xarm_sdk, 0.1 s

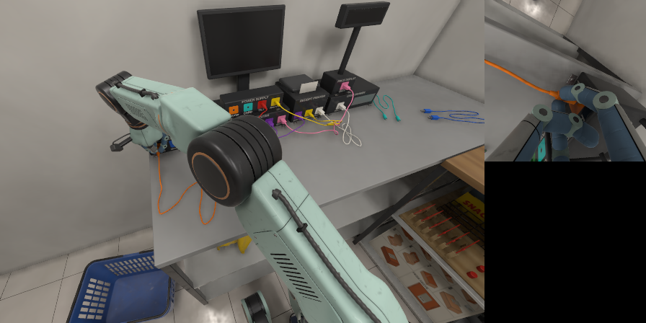R 638 291 42, 28 -2 -96, 96 -4 28, 18, tips 0 28 102, 10 -5 143, -10 -5 142. Base. Head -21 47. Camera 89 182 490, 64 -24 -73, -35 -94 0
arm.set_servo_cartesian([637.8, 290.8, 41.7, 163.8, 0.3, 87.7])
arm.set_gripper_position(105)
arm.move_thumb(0.0, 28.2, 102.2)
arm.move_index(9.8, -5.0, 142.6)
arm.move_middle(-10.0, -4.8, 142.5)
base.move(0.0, 0.0, 0.0)
head.move(-20.6, 47.0)

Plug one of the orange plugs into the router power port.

arm.set_servo_cartesian([640.3, 288.9, 42.7, 163.2, 0.0, 87.7])
arm.set_gripper_position(120)
arm.move_index(-12.1, -4.3, 130.4)
arm.move_middle(12.0, -3.9, 130.4)
base.move(0.0, -0.2, 0.0)
